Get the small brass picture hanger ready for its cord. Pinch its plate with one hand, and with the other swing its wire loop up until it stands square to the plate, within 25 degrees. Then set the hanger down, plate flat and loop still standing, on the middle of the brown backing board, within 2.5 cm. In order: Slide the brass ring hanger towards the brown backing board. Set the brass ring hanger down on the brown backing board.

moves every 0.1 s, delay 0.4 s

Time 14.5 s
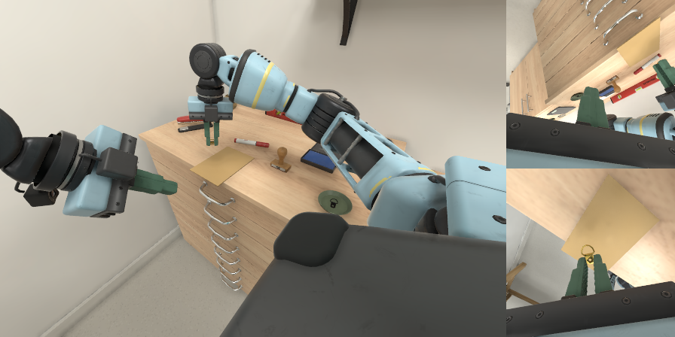C538 R471571372491599495597510521011e545542352 L465558313555570545488453587000e405531217

R520497481499483504500 L508505519506489487500
R520497481498483504500 L508505519506489487500
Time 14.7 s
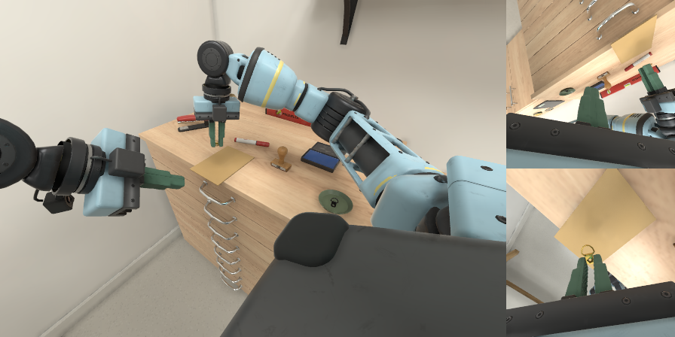C538 R475570368490599492593512534011e550542352 L467558317558562553477451584000e405535218

R519497481498482503500 L508505520506489487500
R518497481498483503500e519497497 L509507521506490487500e507504508
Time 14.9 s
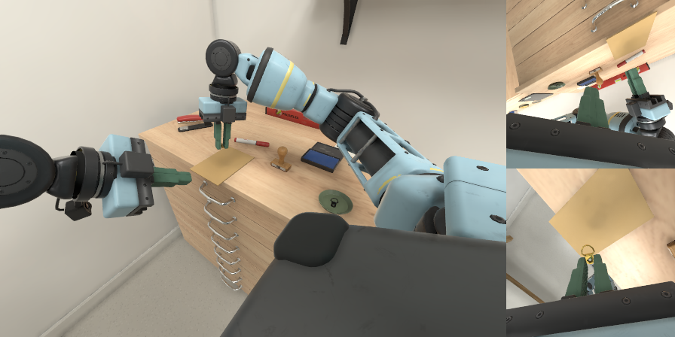C538 R479569363489599490588515546011e555543352 L469559321560554559465451580000e405539218

R518497483499484503500e519496496 L512510525505491489500
R516498486499486502500e516497496 L515512527504493492500
